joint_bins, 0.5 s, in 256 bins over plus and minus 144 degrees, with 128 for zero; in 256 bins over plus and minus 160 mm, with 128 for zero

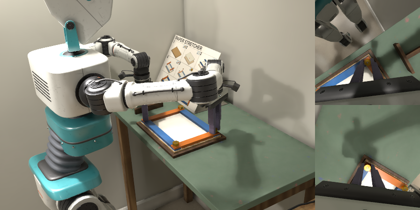R joints 99 46 -105 92 -84 81 118, 502 -259 47, 0 0 -100, -96 -28 0, 26. L joints 87 19 -90 112 87 -90 -118, 351 21 46, 0 0 -100, 53 85 0, 25. Torso joints 336. Base. Camera -365 -1206 771, 49 76 -43, 82 -56 -7

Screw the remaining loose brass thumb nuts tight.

128 128 128 128 128 128 142 36 128 128 128 128 128 128 115 36 128 128 128 128
